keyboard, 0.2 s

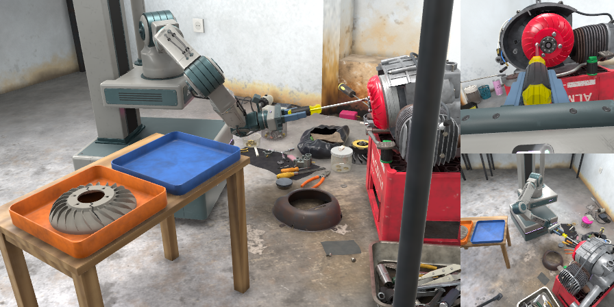R 215 585 1587, 98 -18 -12, -11 7 -99, 31. Base. Camera 952, -2 42 91, 100 6 0

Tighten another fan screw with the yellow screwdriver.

> r1 w2 i22 q4 l3 x10
